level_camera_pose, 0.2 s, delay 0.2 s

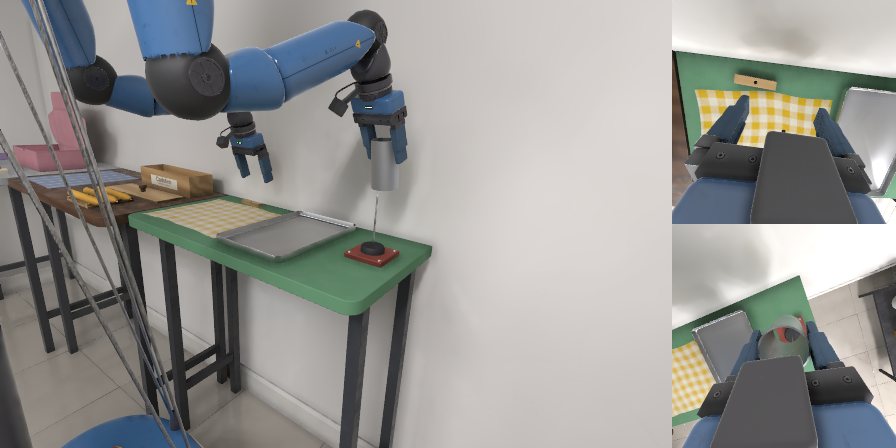R 108 70 733, 29 91 30, 70 0 -71, 62. L -226 181 1032, 19 95 24, 78 0 -62, 94. Camera 289, 2 30 96, 100 -5 0
R527517433529591530570500429062 L443545508519595524578500438094

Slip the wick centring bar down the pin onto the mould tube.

R525517428522595522570500428052 L434557518526591532578500438094
